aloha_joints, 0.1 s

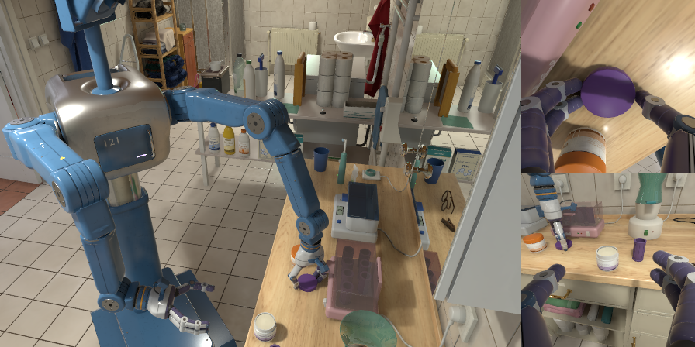R joints 97 -13 96 136 -79 -89, 564 40 916, 53 82 -21, 84 -55 0, 102, tips 0 -60 145, 12 59 146, -12 59 146. L joints 103 20 72 -8 -29 72, 572 377 816, 0 0 -100, -10 -99 0, 61, tips 0 40 145, 12 -38 146, -12 -37 146. Torso joints 821. Camera 1185 -177 1733, -72 45 -54, 54 84 -1
[1.797, 0.348, 1.265, -0.145, -0.506, 1.256, 0.48, 0.000, 0.040, 0.145, 0.012, -0.038, 0.146, -0.012, -0.037, 0.146, 1.688, -0.229, 1.672, 2.374, -1.380, -1.556, 0.81, 0.000, -0.060, 0.145, 0.012, 0.059, 0.146, -0.012, 0.059, 0.146, 0.821]

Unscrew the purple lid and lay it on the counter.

[1.795, 0.349, 1.262, -0.141, -0.508, 1.252, 0.67, 0.000, 0.050, 0.145, 0.012, -0.052, 0.146, -0.012, -0.052, 0.146, 1.688, -0.229, 1.671, 2.374, -1.380, -1.556, 0.81, 0.000, -0.061, 0.145, 0.012, 0.059, 0.147, -0.012, 0.060, 0.147, 0.821]
